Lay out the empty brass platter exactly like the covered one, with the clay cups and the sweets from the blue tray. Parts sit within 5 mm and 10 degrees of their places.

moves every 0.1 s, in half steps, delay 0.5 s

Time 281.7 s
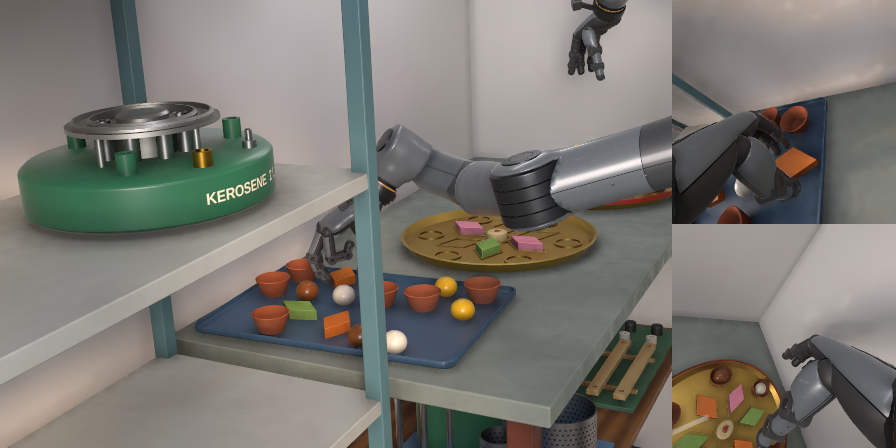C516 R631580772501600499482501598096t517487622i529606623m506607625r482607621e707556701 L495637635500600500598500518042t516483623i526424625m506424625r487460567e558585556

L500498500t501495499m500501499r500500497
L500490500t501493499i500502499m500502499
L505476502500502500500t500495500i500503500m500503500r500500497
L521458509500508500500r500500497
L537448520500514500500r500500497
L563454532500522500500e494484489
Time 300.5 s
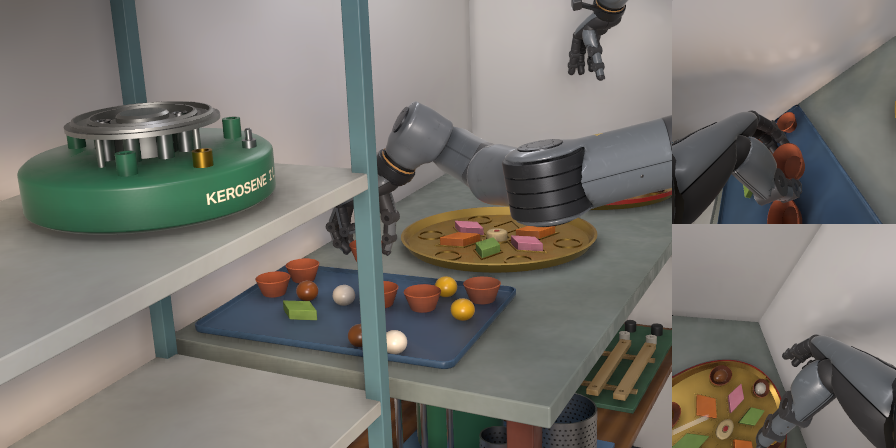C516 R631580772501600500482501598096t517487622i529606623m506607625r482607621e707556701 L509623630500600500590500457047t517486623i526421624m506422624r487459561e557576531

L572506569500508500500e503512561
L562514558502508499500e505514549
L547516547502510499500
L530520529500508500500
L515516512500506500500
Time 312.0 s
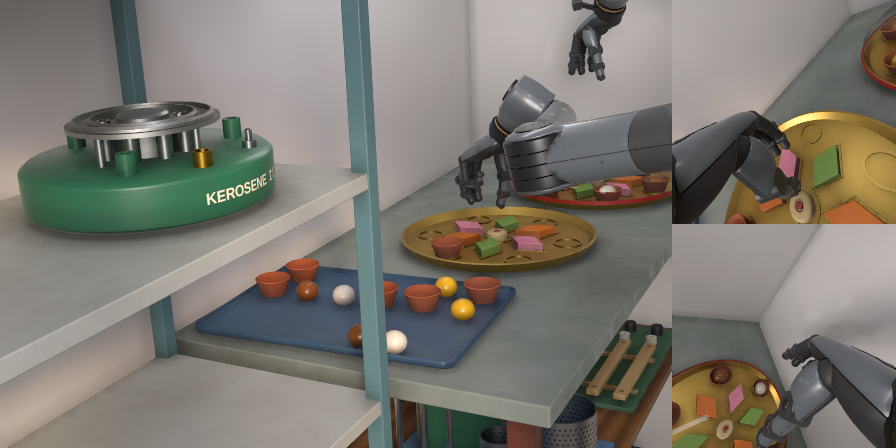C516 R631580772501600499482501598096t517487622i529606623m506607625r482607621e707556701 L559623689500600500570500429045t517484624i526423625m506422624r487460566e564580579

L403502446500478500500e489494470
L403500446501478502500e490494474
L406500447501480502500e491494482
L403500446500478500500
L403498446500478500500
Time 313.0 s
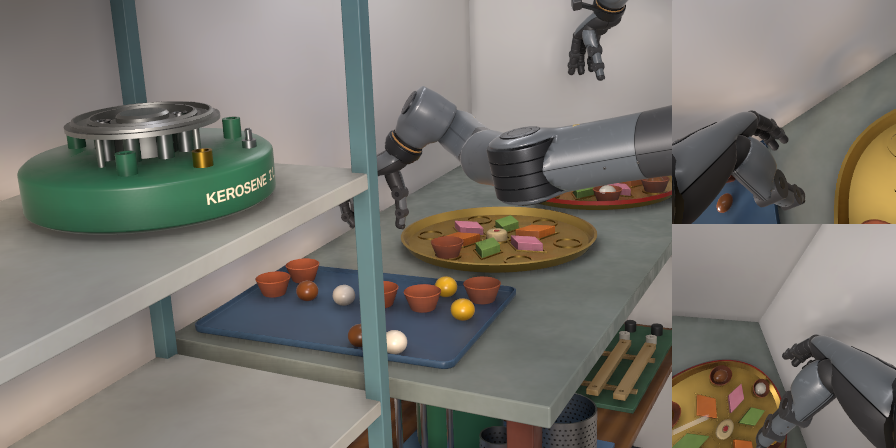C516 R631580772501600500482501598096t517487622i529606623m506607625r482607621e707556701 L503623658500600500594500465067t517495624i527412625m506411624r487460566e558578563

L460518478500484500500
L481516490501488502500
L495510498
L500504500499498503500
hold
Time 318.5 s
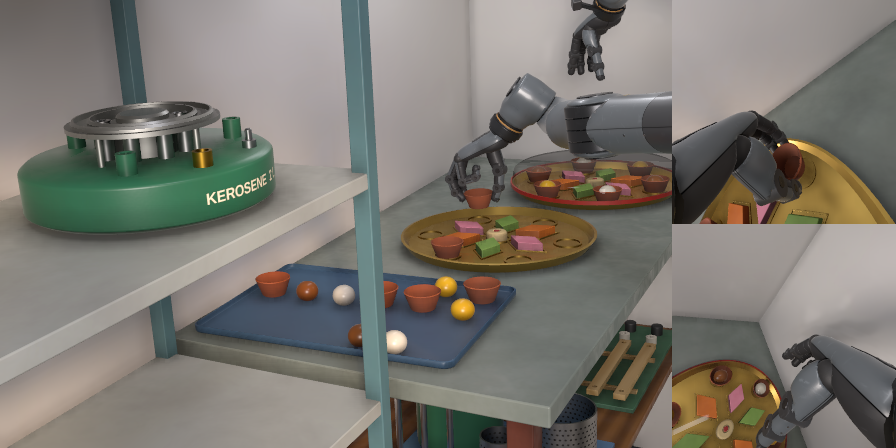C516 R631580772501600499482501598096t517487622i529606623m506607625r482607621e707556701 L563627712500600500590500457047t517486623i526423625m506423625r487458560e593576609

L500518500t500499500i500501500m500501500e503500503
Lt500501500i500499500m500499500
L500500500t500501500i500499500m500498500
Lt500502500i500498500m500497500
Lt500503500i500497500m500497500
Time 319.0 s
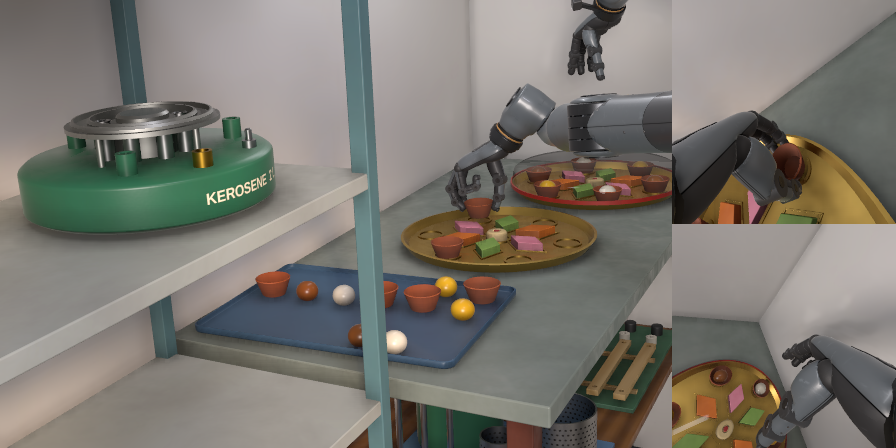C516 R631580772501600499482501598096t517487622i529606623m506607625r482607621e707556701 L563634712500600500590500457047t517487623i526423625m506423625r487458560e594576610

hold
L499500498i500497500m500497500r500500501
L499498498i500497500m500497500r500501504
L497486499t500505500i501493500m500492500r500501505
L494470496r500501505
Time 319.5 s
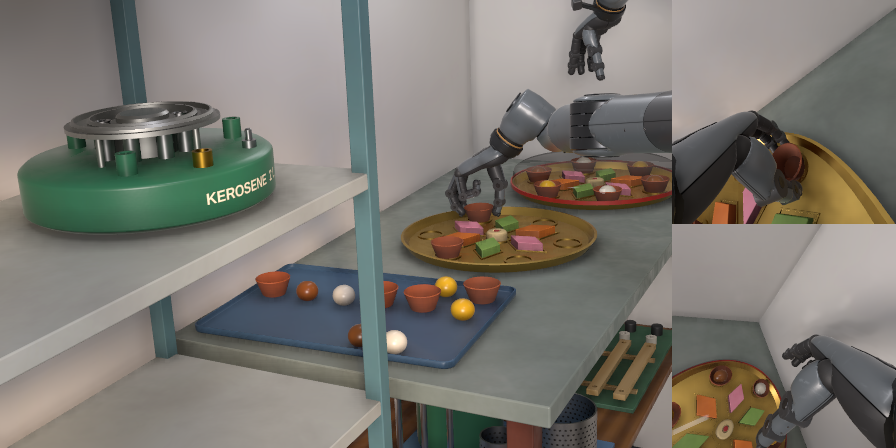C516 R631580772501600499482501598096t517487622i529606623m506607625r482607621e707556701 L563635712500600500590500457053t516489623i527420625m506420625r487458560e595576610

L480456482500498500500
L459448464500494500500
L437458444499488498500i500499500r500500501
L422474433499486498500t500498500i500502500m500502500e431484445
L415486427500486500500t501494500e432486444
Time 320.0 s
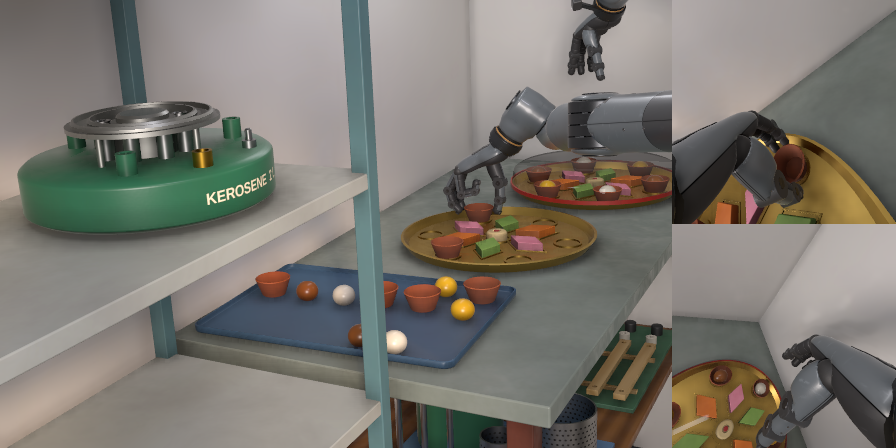C516 R631580772501600499482501598096t517487622i529606623m506607625r482607621e707556701 L562632711500600500590500457064t516493623i527414625m506413625r487459565e593575609

L415494427500484500500t500498500e444496440
L415500427499484498500e453502443
L414500427497486499500e461498446
L413500426498486501500e464496447
L415500427500484500500e469498450
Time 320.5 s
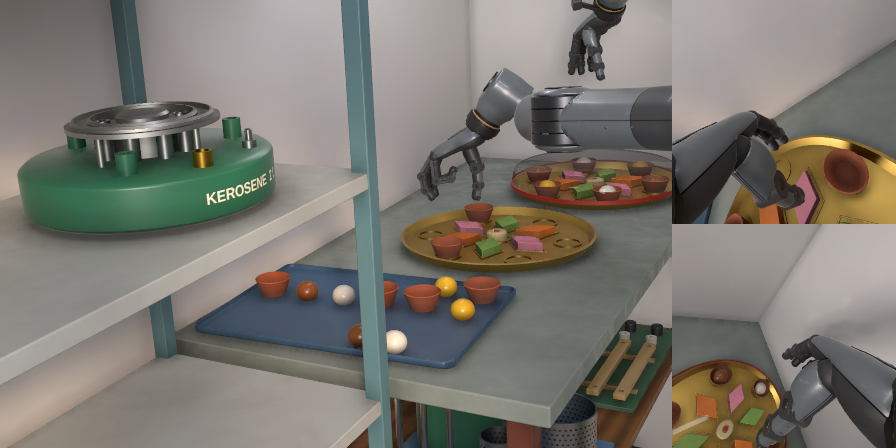C516 R631580772501600499482501598096t517487622i529606623m506607625r482607621e707556701 L545622697500600501594501467064t517493623i527413625m506413625r487460566e575570596

L415500427500484500500e474498452
L415500427500486500500e476498458
L415500427500486500500e480500458
L415500425500484500500e484498461
L415500425500484500500
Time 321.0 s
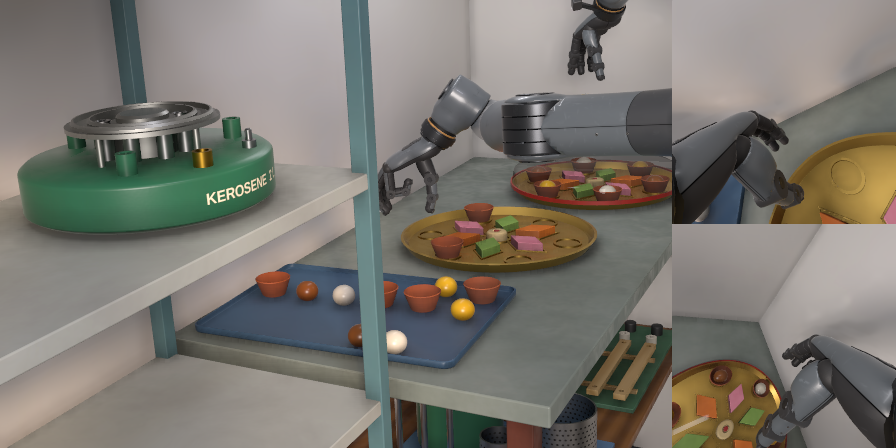C516 R631580772501600499482501598096t517487622i529606623m506607625r482607621e707556701 L522622676500600500598500481062t517493623i527414625m506413625r487460566e563570581

L415498427500486500500
L415498427498486501500
L415500427498484501500
L415502427500484500500
L416506429501486502500e499498503
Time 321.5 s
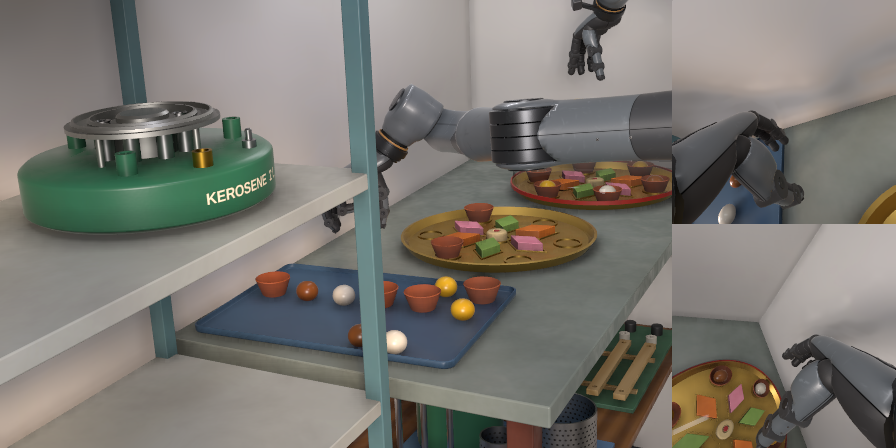C516 R631580772501600499482501598096t517487622i529606623m506607625r482607621e707556701 L496623654500600500600500496062t517493623i527414625m506413625r487460566e558569570

L428512437501486502500
L443514451501486502500
L466518470500488500500
L483518487500490500500
hold
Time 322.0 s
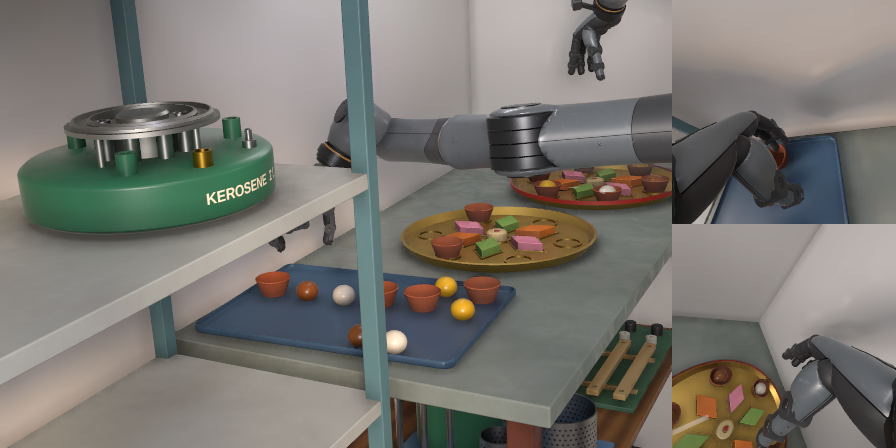C516 R631580772501600500482501598096t517487622i529606623m506607625r482607621e707556701 L475623636501600500600499509062t517493623i527414625m506413625r487460566e558570567

L499502498
hold
hold
L500500500
hold
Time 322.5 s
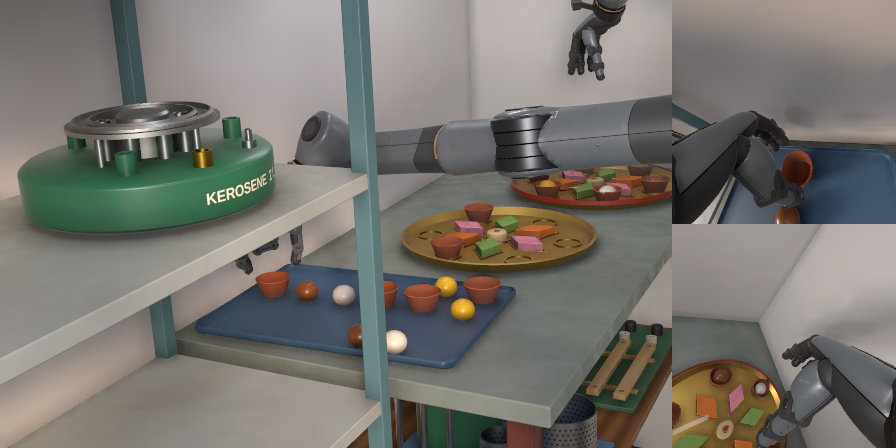C516 R631580772501600500482501598096t517487622i529606623m506607625r482607621e707556701 L466627629501600500598499519062t517493623i527414625m506413625r487459567e560573574

hold
hold
L501512502
L501526504
L501532504
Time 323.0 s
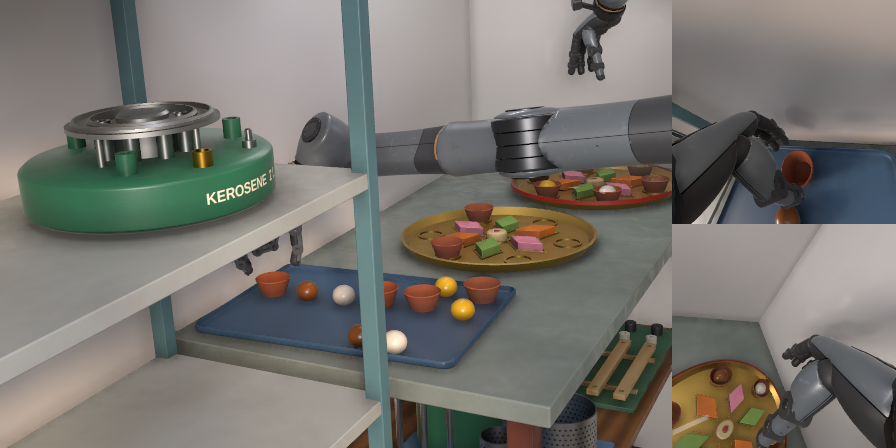C516 R631580772501600499482501598096t517487622i529606623m506607625r482607621e707556701 L466627628500600500598500519062t517493623i527414625m506413625r487459567e560573573

L501530502t500496500i500503500m500503500
L500522500t500494500i500505500m500505500
L500512500i500505500m500505500
Lt500495500i500505500m500505500
Lt500496500i500505500m500505500
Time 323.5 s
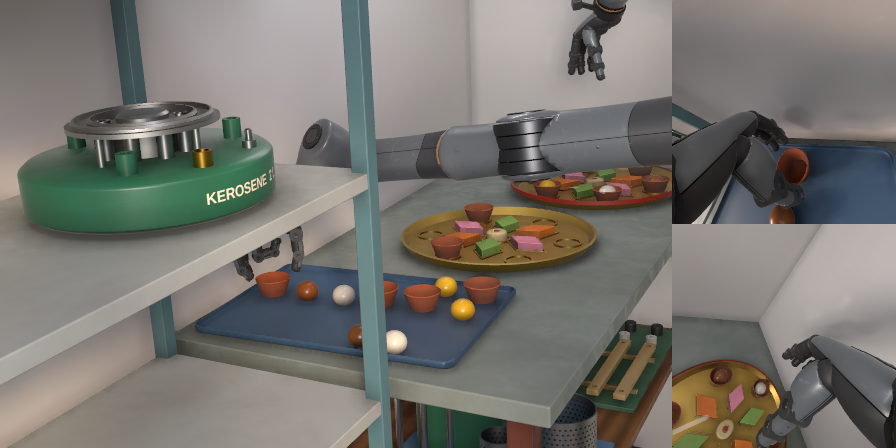C516 R631580772501600500482501598096t517487622i529606623m506607625r482607621e707556701 L466632629500600500598500519062t517493623i527414625m506413625r487459567e562575576

Lt500496500i500505500m500505500
Lt500501500i500499500m500505500
Lt500498500i500501500m500501499
Lt501494500i500502500m500501499r500500498
L500498500r500500497
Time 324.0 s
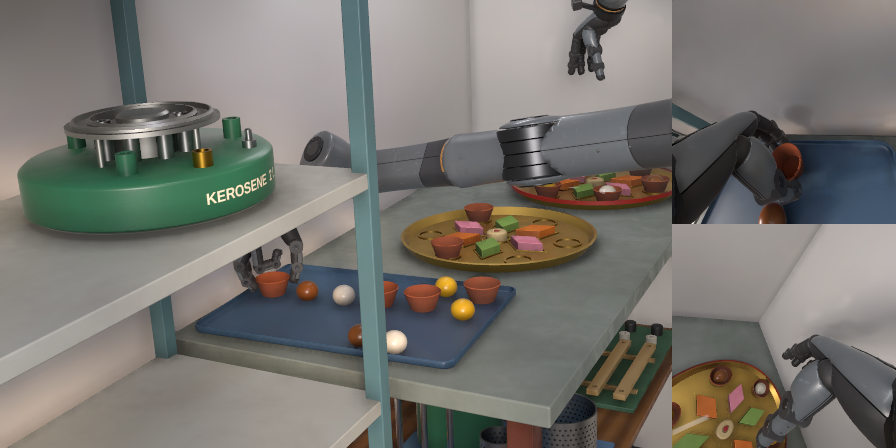C516 R631580772501600500482501598096t517487622i529606623m506607625r482607621e707556701 L466635629500600500598500519048t517486623i526421625m506421625r487460567e563577578

L500490500i500503500m500502500
L505478502m500503500r500500497
L518460508500502500500r500500497
L535448519500506500500t500495500
L561452533500510500500
L582466544500512500500r500499498e482474451
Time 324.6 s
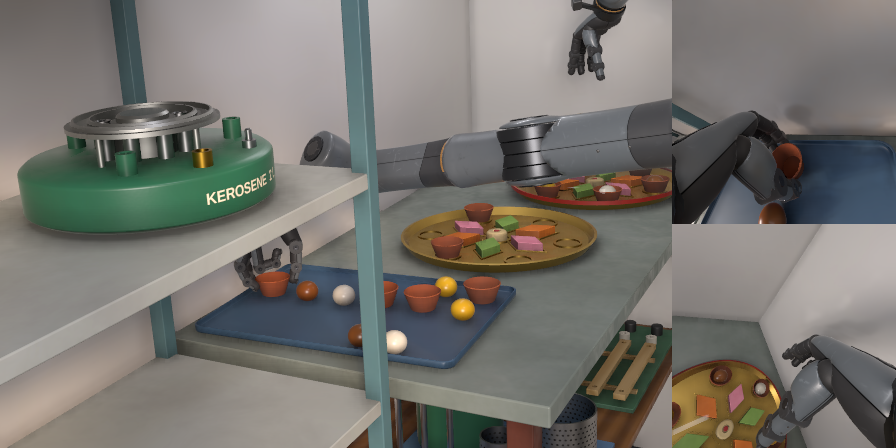C516 R631580772501600499482501598096t517487622i529606623m506607625r482607621e707556701 L466635629500600500598500519047t517485624i526421625m506421624r487459564e563577578

L591482552500512500500
L594492553499512498500
L596500552499514498500
L597500554499514498500e500496504
L597500554499514498500e503496508
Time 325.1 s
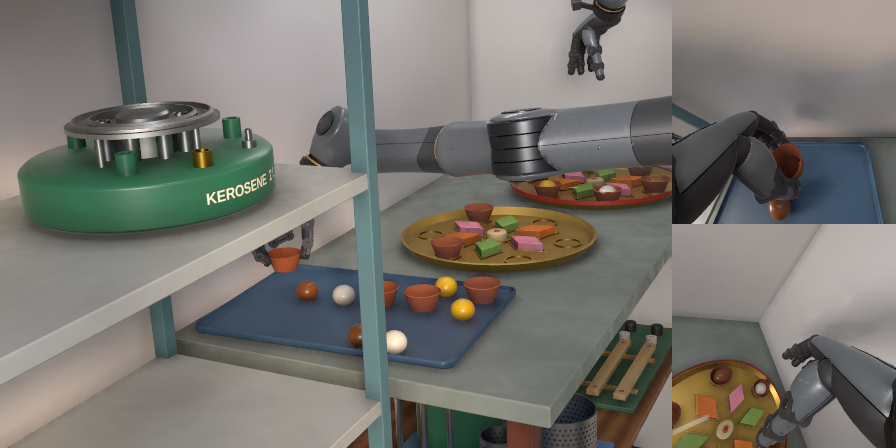C516 R631580772501600499482501598096t517487622i529606623m506607625r482607621e707556701 L479623636499600500599500512047t517485624i526422625m506422625r487459561e557570564

L595500555499512498500e506498515
L597502554499512498500
L594500553500512500500
L594500553500514500500
L594498553499514498500e512502534
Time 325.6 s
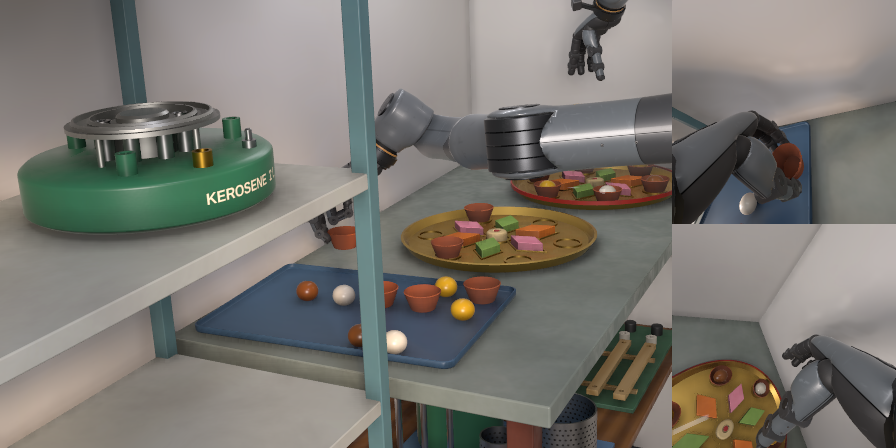C516 R631580772501600499482501598096t517487622i529606623m506607625r482607621e707555701 L502622649500600500600500501047t517485624i526422625m506422625r487458560e556569562

L596498552499512498500e515500541
L596500552500512500500e517498541
L596502552500514500500
L594500553501514497500
L594500553501512497500
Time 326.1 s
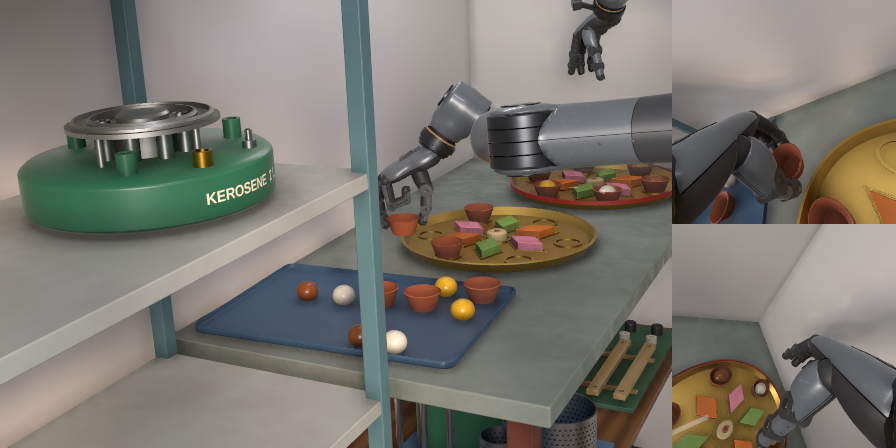C516 R631580772501600500482501598096t517487622i529606623m506607625r482607621e707556701 L528622664500600500599500489047t517485624i526422625m506422625r487458560e559570570

L593500551500512500500
L596498552500512500500e536498553
L596500552500512500500e541496553
L596502552500514500500e545500554
L591506550500514500500e547500551
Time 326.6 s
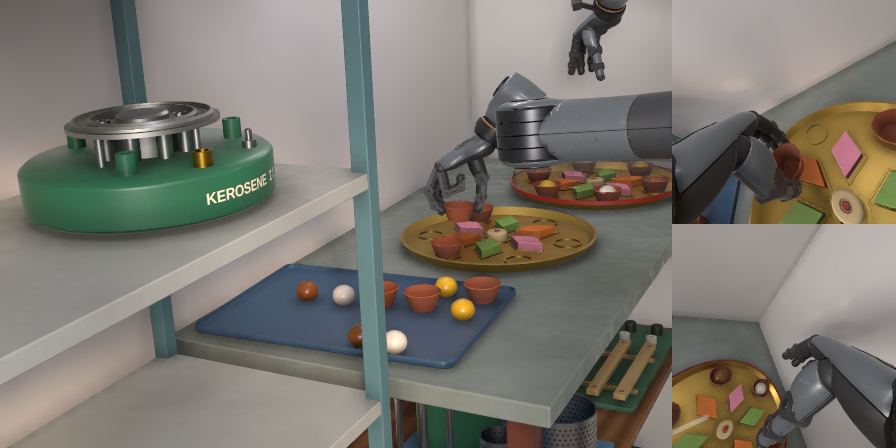C516 R631580772501600500482501598096t517487622i529606623m506607625r482607621e707556701 L557622679501600500597499476047t517485624i526422625m506422625r487458560e565571583

L580512543502512499500
L564516534502512499500
L538518522500510500500
L516518509500508500500
L505510502
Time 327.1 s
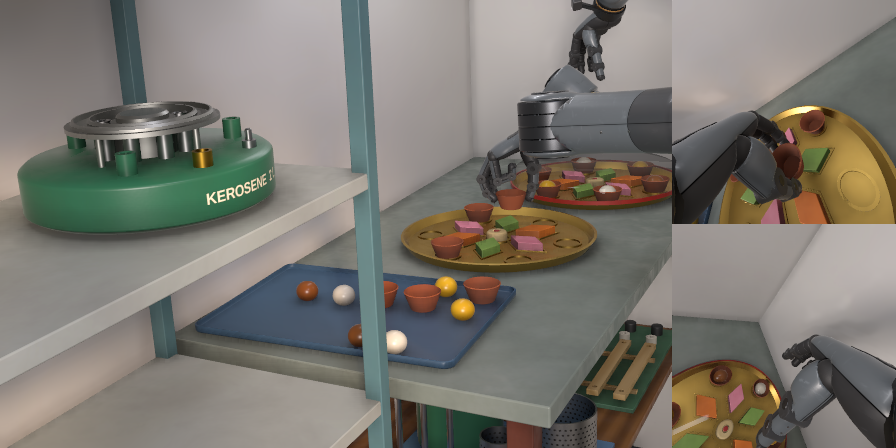C516 R631580772501600500482501598096t517487622i529606623m506607625r482607621e707556701 L580623692500600499594500466047t517485624i526422625m506422625r487458560e576571598

hold
hold
hold
hold
L500514500
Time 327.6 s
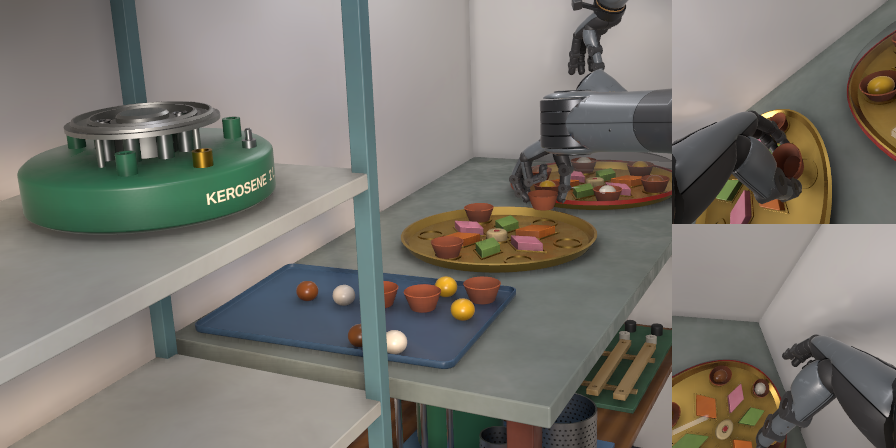C516 R631580772501600500482501598096t517487622i529606623m506607625r482607621e707556701 L592627699500600499590500457047t517485624i526422625m506422625r487458560e582573602

L502530499
L502534499t499495499
L500526500t499496500m500502500
L500516500t500499500i500501500m500501500
L499508498t501501500i500499500m500499500
L499504498t501501500i500498500
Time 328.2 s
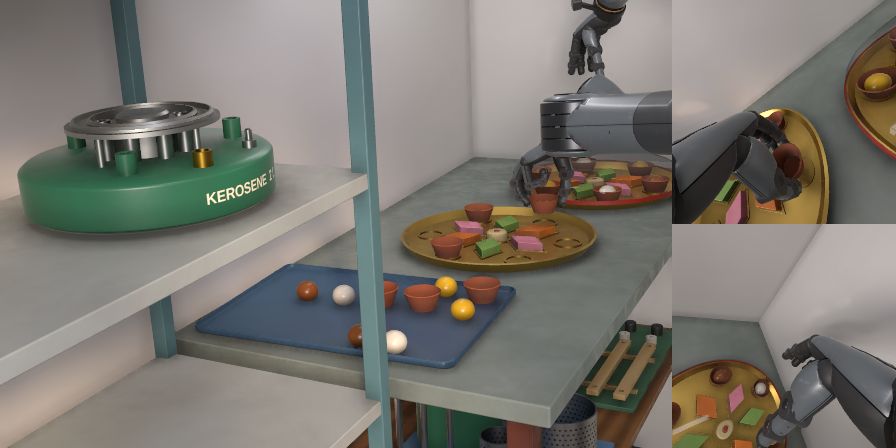C516 R631580772501600500482501598096t517487622i529606623m506607625r482607621e707556701 L592630699500600500590499457047t517485624i526422625m506422625r487458560e582575602

Lt501502500i500497500m500498500
Lt500502500i500497500m500497500
Lt500503500m500497500r500500501
L500496500i500498500m500497500r500501504
L499486498t500507500i501493500m500493500r500501505
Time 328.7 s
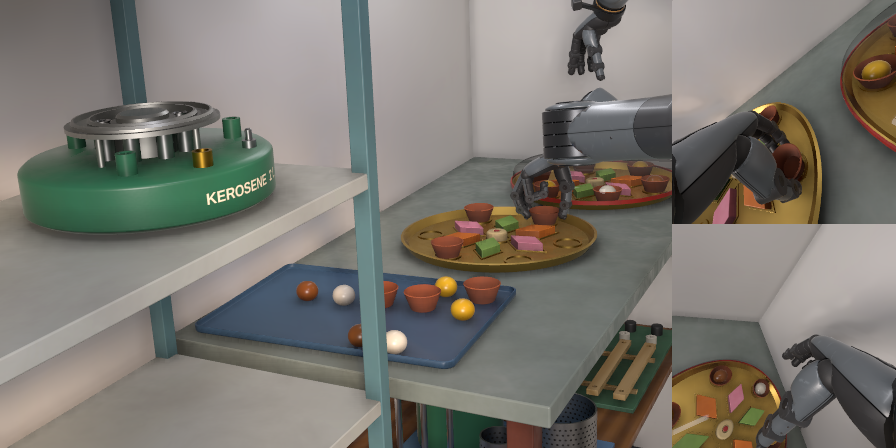C516 R631580772501600500482501598096t517487622i529606623m506607625r482607621e707556701 L592635699500600500590500457050t517487624i527421625m506421625r487458560e583577602

L495472493r500501505e489480493
L482458481500504500500
L465450464500508500500i500499500r500500502
L447458443500512500500
L433472429500514500500r500500501
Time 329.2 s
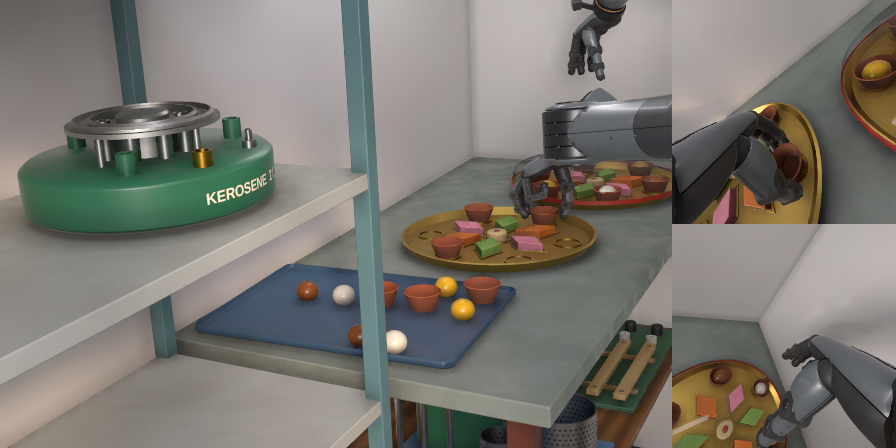C516 R631580772501600499482501598096t517487622i529606623m506607625r482607621e707556701 L592634699500600500590500457057t517490624i527416625m506416625r487459563e583577602

L427486423500516500500e431490406
L426494421500516500500e440488401
Re500504500 L426500421498516501500e450492399
L429500422498516501500e460488402
L426500421499516498500
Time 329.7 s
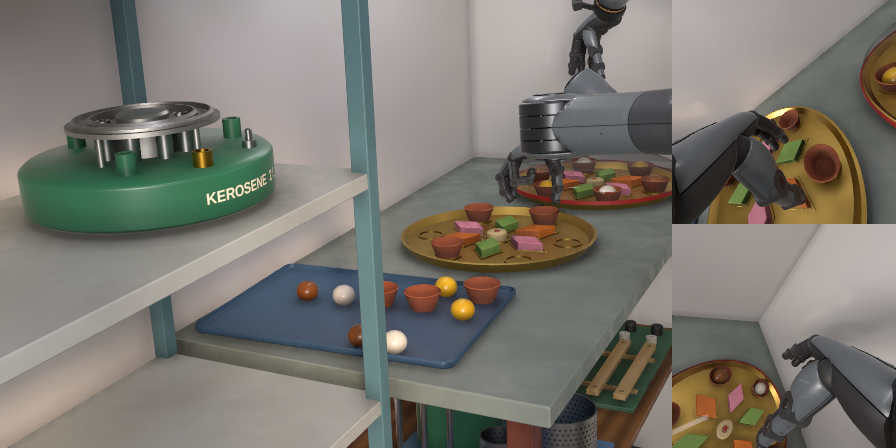C516 R631580772501600499482501598096t517487622i529606623m506607625r482607621e707556701 L580623685500600500586500448067t517495624i527412625m506412625r487460566e569572589

L426500421499516498500
L426500421498516501500
L426500421498516501500e494482404
L427500423500516500500e501474406
L427500423500518500500
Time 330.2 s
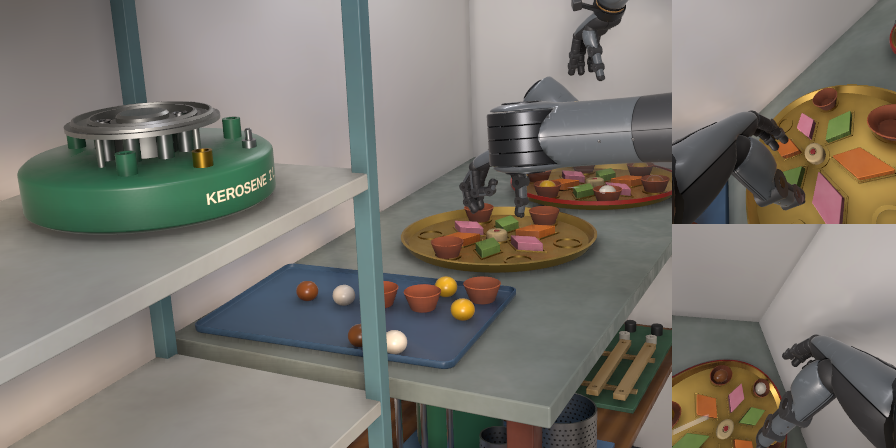C516 R631580772501600499482501598096t517487622i529606623m506607625r482607621e706557701 L561623666500600500578500437067t517495624i527412625m506412625r487460566e556569561

L426500421500516500500
L426500421500516500500
L426498421500516500500
L428500420500516500500
L428502420498516501500
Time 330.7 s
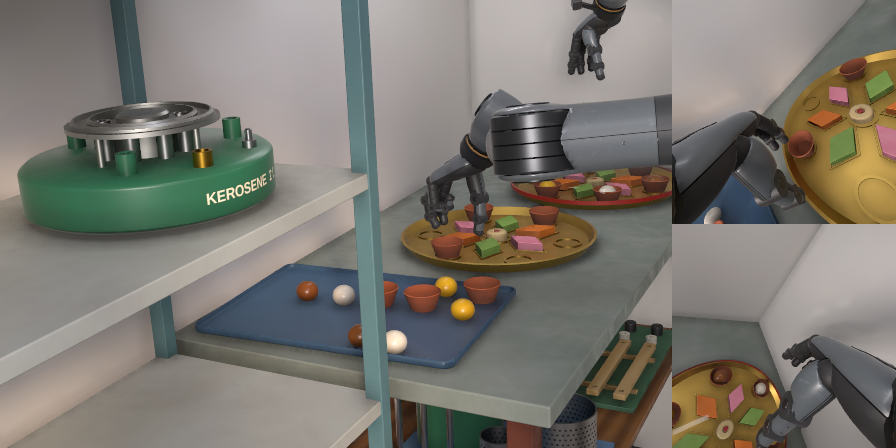C516 R631580772501600499482501598096t517487622i529606623m506607625r482607621e707556701 L541623644500600500566500425067t517495624i527412625m506412625r487460566e555564534

L427504423498516501500
L437510434500516500500
L450516446500516500500e508490486
L469518467500514500500e503492497
L484516487500510500500
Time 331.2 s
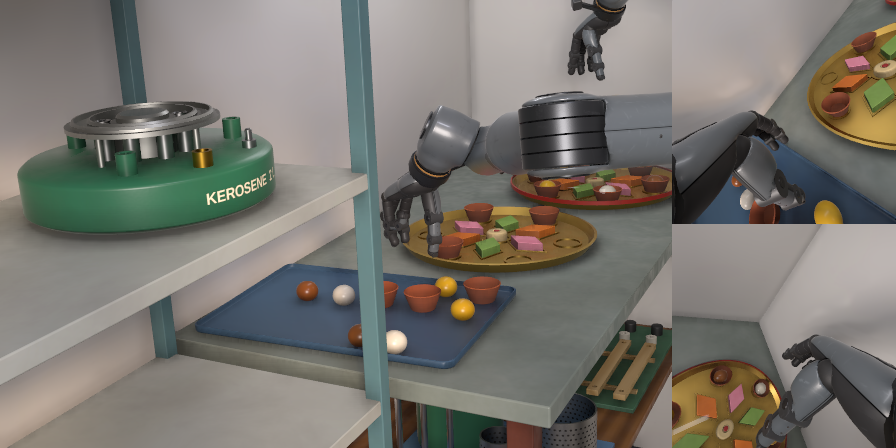C516 R631580772501600499482501598096t517487622i529606623m506607625r482607621e707556701 L521623622500600500554500416067t517495624i527412625m506412625r487460566e561558516

L496512495
hold
hold
hold
hold
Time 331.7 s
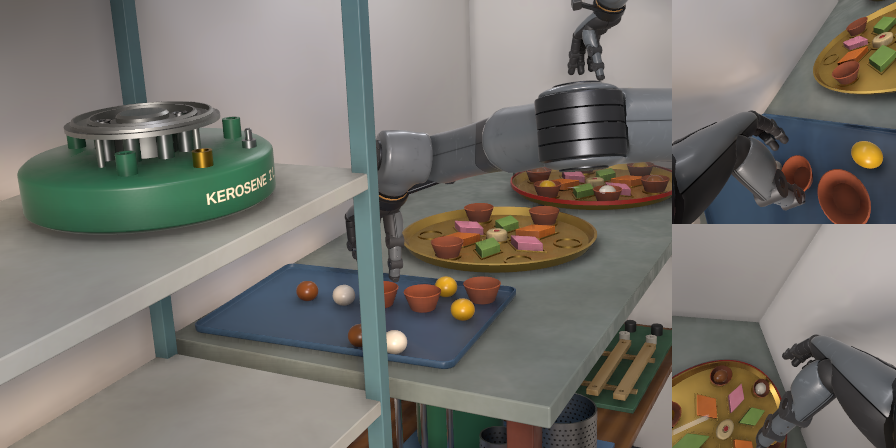C516 R631580772501600500482501598096t517487622i529606623m506607625r482607621e707556701 L510627610500600501542501409067t517495624i527412625m506412625r487460566e563556512

L500512496
L499524492
L500532494
L499532498t500498500i500502500m500503500
L500522500t500496500i500504500m500505500
L500510500
